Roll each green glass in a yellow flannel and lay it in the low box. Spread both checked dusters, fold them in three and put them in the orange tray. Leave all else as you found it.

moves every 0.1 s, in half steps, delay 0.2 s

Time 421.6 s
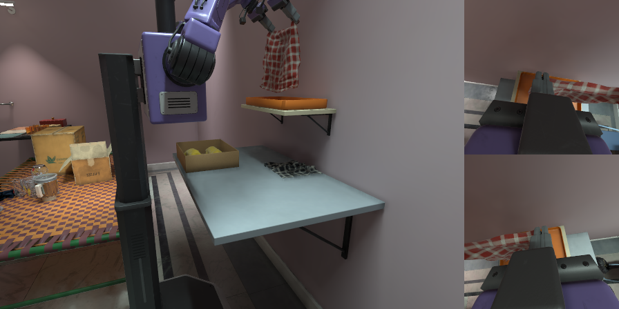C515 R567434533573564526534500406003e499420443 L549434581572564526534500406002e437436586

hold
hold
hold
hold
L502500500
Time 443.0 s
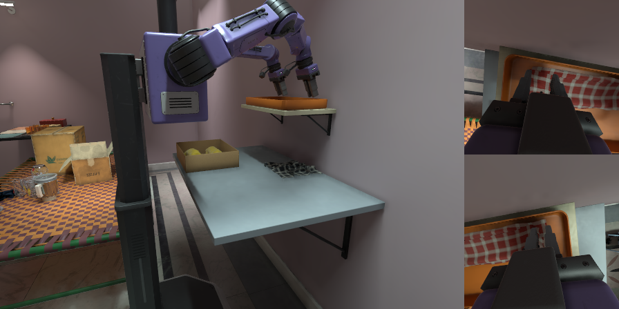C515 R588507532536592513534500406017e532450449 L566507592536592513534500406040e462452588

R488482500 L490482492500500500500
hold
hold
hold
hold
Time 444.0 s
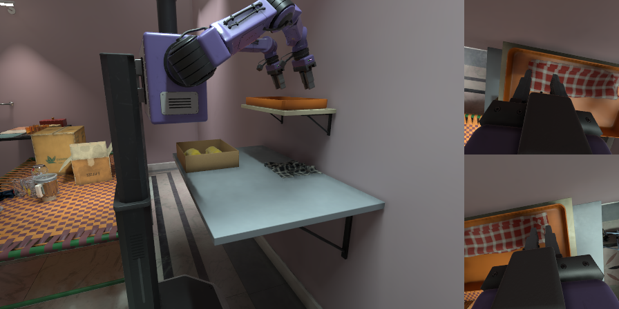C515 R583503531535593513534500406017e525448446 L562503590535593513534500406040e455450586

B440500500
B442500499
B451500499
B465500499
B483500500
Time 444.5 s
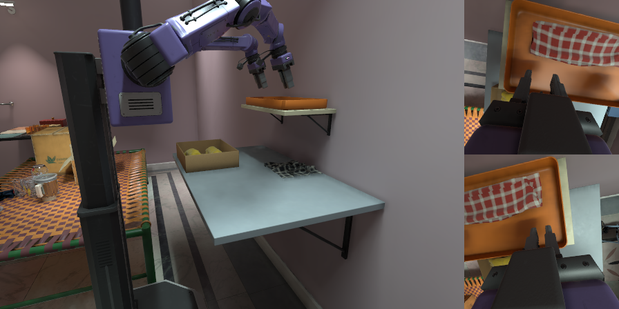C515 R554500519537592513534500406017e499447436 L534500578537592513534500406040e429450576

hold
hold
R507504503
hold
hold
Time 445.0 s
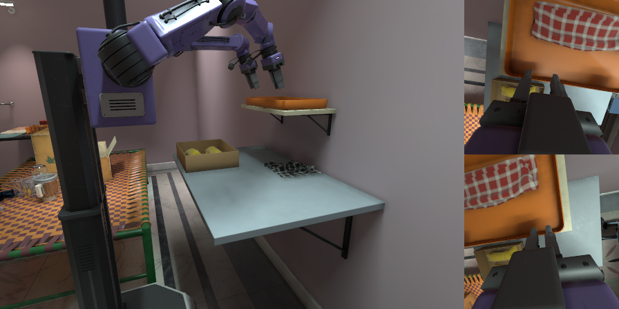C515 R550502518536592513533500406017e495448434 L530502576536592513533500406040e426450574

hold
hold
hold
R484504493500500500503 L486502490
R462504481500502500507 L467502476
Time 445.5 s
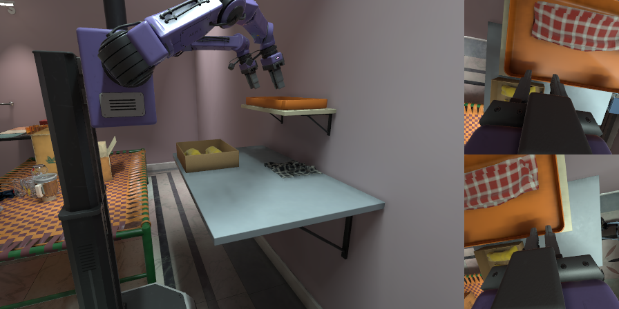C515 R550501517536592513534500406017e495448434 L529501576536592513533500406040e426450574

R433508468 L441506456
R417516456500504502504e488452447 L426514442
R415530457e489458451 L426524439500502502500
R425542459498504502505e492470459 L434536439498502502500
R442558464498504502500 L451548442499502504500
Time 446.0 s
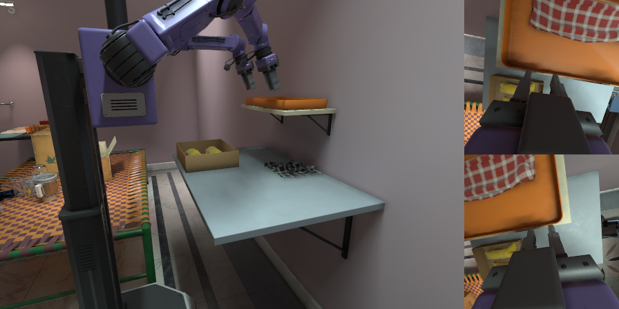C515 R540503513536592513532500405028e493440426 L520503569536592513533500406040e417448577

R455574468499506504506 L463560442e489508508
R466592472499506504500 L473578442499500504500e507512505
R475608474499506504500 L481592442
R484614479 L491602449498500502500
R494614487498504502500e518534523 L500604455498500502500
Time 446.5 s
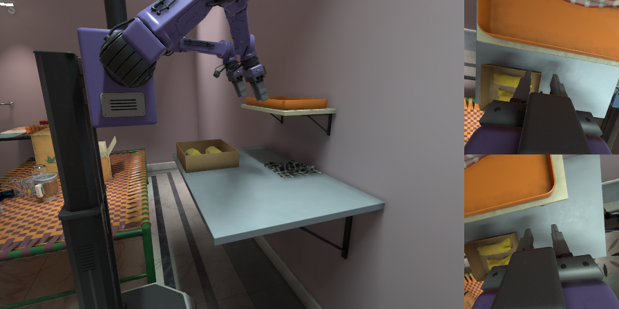C515 R529517506535593511529500404039e493438423 L511514558535593512533500406040e415449578

R503612493e524544528 L508602464
R510612498498502502503 L515598469498500502500
R517610503500502502500 L520596476498500502500e555532490
R521608506500502502500 L523592482e555536490
R524592508500502502500 L522580488
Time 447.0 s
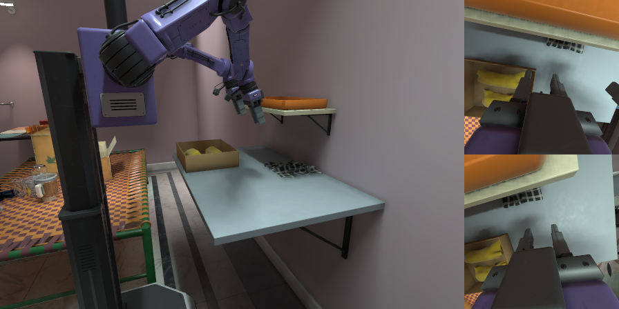C515 R529540504534594509527500404042e498447428 L512535549533594512533500406040e425452576

R522572508 L521562492
R517544505 L514538497
hold
L502504498500500500500
hold
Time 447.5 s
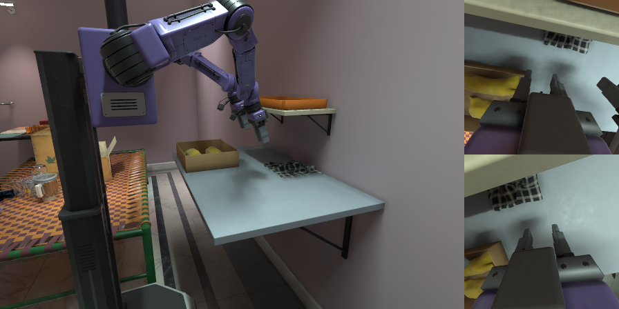C515 R533556505533594508526500403042e500456434 L516549547532594511533500406040e432457574

hold
R500500500
R500504500 L500504500
R500516500e502518498 L500514500e498518502
R498534500e502536498 L498532500e498536502
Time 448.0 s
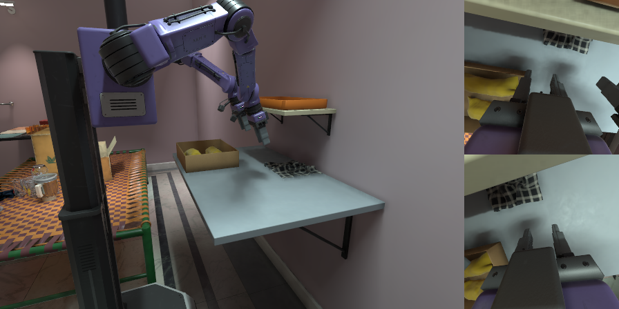C515 R533556505533594509526500403042e500456434 L516549547532594511533500406040e433457574

R500552500e502554500 L500552500e498552502
R500562500e500560502 L500564500e502558500
R502566500e500562502 L500568500e504560499
R500564500e500560502 L500564500e502558500
R500556500e500556500 L500556500e500556500
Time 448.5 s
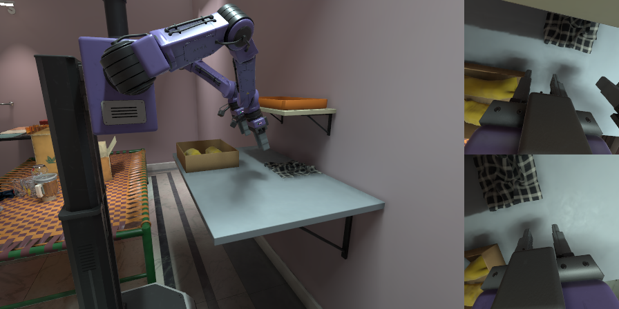C515 R533565505533594509526500403042e501465434 L516558547532594511533500406040e433467574

R498552500e500554500 L500552500e498554500
R500550500e500552498 L500550500e498554500
R500542500e499548496 L500542500e494550501
Re499532494 Le494536501
hold
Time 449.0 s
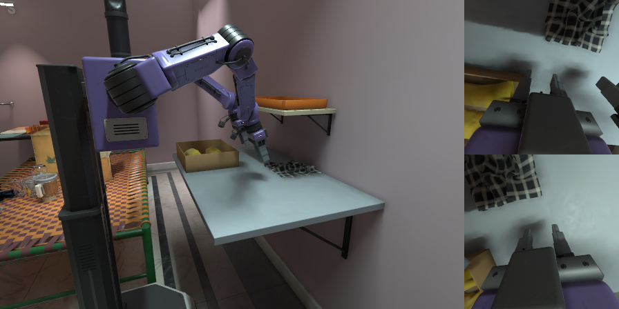C515 R533577505533594509526500403042e501477434 L516569547532594511533500406040e433478574

hold
hold
hold
L500502500
R500502500
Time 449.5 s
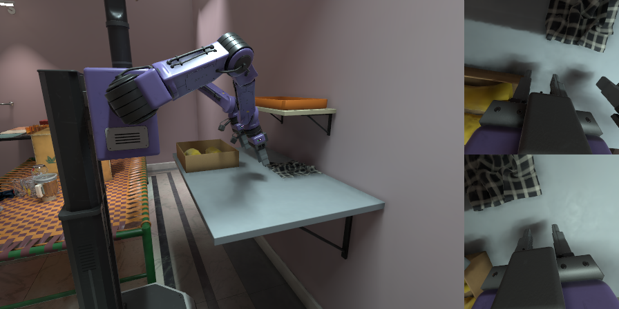C515 R533579505533594509526500403042e500479433 L516571547532594511533500406040e432480574

R504506501
R516514507
R533524514500502500500
R553536525
R564544529
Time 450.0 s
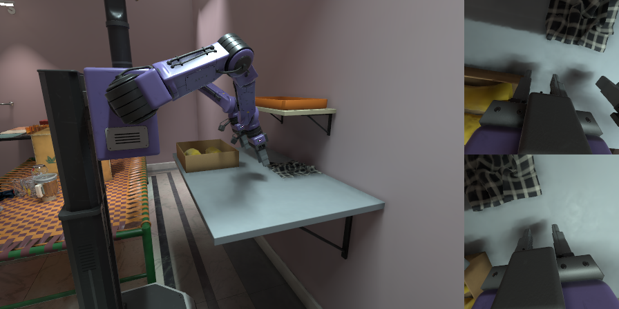C515 R534580506533594509526500403042e501481434 L516571547532594511533500406040e432480574

R566544528500502500500
R562540527
R560534526e502574522
R555528524
R553524521
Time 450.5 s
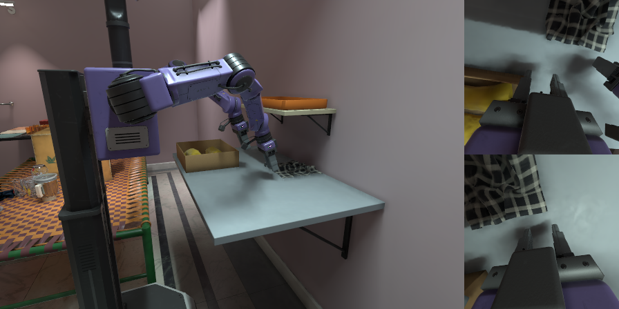C515 R546588511533594508524500403042e502495440 L516571547532594511533500406040e432480574

R546522518
R535522514
R526522509
R518524507
R513522504
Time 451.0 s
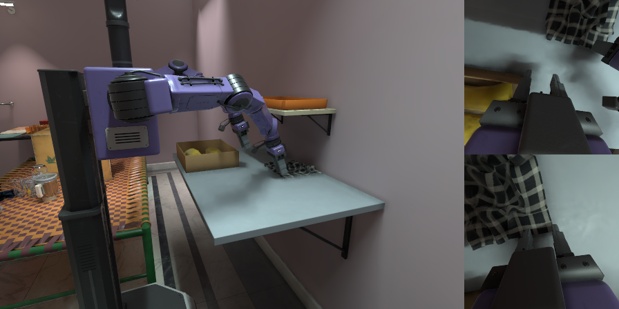C515 R556593515533594508524500403042e500507444 L516571547532594511533500406040e432480574

R507520503
R502514502
hold
R500506500500502500497
hold
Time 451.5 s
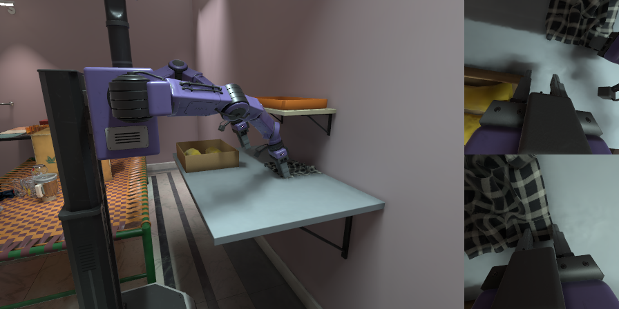C515 R558596516533594508524500403042e499512446 L516571547532594511533500406040e432480574

hold
hold
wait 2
R498508502500500500494
R499508504500500500490
R497508507
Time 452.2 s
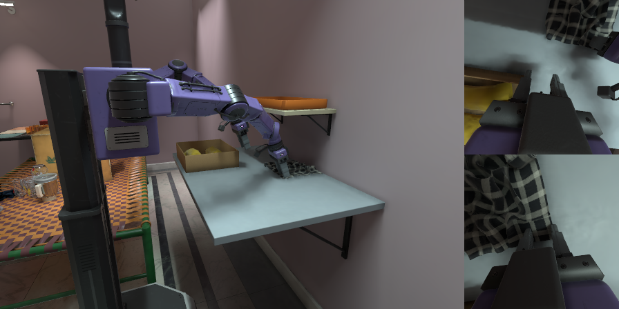C515 R558596516533594508524500403034e499512446 L516571547532594511533500406040e432480574

R498508509500500500491
R496508511
R496508511500500500496
R496508511
R498508511500500500494
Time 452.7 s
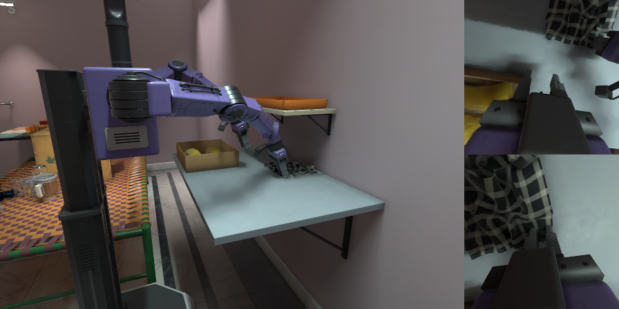C515 R558596518534594508523500403016e497513448 L516571547532594511533500406040e432480574

R496508511
R496508511500498502496
R496508509
R498508509
R497508507
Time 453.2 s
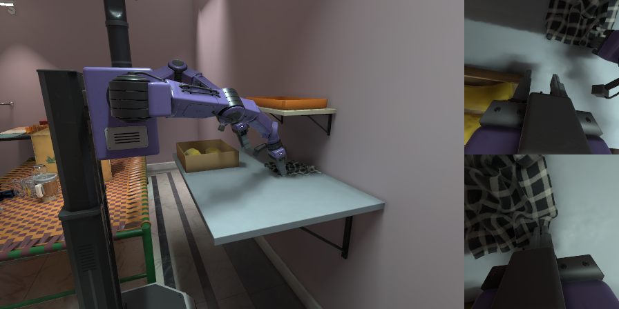C515 R557596519534594508524500403004e496515449 L516571547532594512533500406040e432480574

hold
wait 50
R498504502
R498502500
R498496498
R497490492500500500495
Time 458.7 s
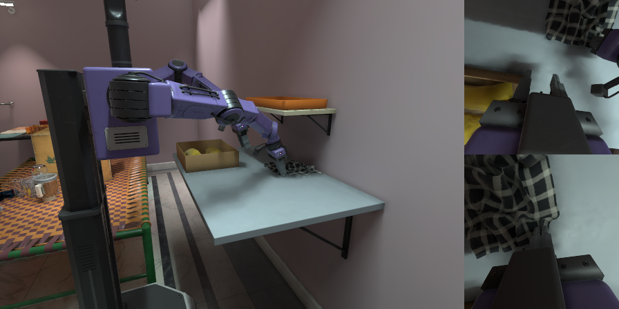C515 R557596520533594508524500403004e495516450 L516571547532594511533500406040e432480574

R493482483
R491476473
R490476465
R490480465e527450460
R491486473e519466472
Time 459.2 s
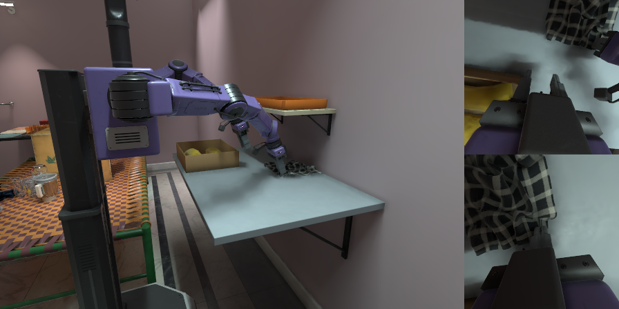C515 R556594518533594509524500403002e499507446 L516571547532594511533500406040e432480574

Re511486484
hold
hold
R500500500
hold
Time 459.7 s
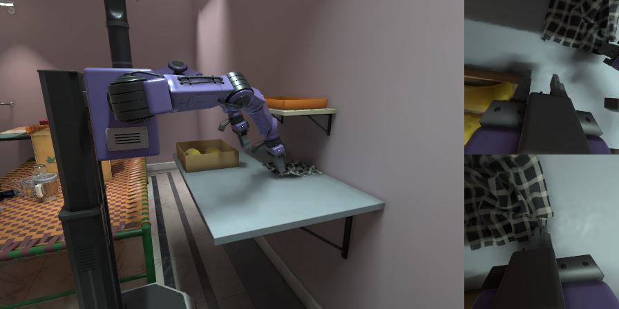C515 R555592514533594509524500403002e502503442 L516571547532594511533500406040e432481574

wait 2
R500500490 L501502496498502500500
R500500478 L502504489498504502500
R500498457 L507506482498506502500
R500496443 L510506476500508502500
R497496431 L511506472500508502500
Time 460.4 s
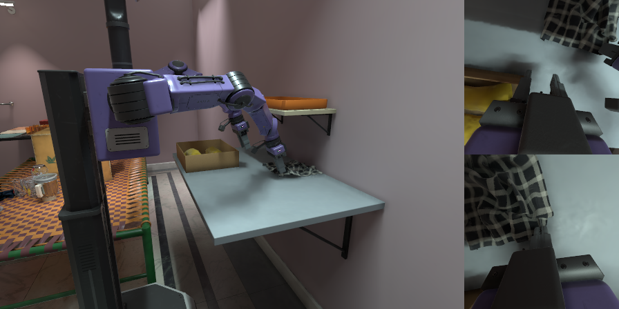C515 R555592512533594508524500403002e503501440 L516572546532594510532500405040e433481574

R495496430 L511508470498508502500
R493496428e518460446 L511508472499510504500
R491496428 L511510472499510504500
R490498427498504502500 L511510473499508504500
R488498425498506502500 L511512472498508502500
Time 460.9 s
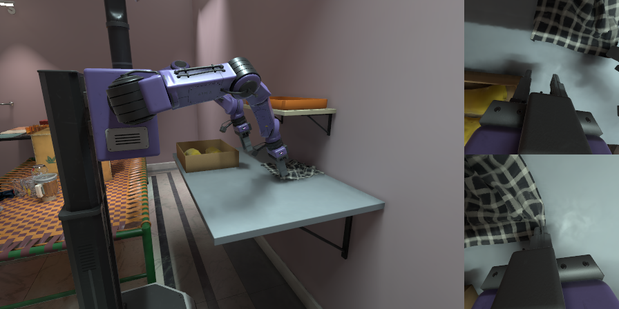C515 R554591498533594509524500403002e507492429 L519573541530595508526500403040e437481571

R486496425498506502500 L511510472498506502500
R484496424499508504500e505468448 L511510473498508502500
R482496424499508504500e502468447 L511510473499506504500
R480496424499508504500e502472447 L513510473499508504500
R478496427499508504500 L513510473501506504500
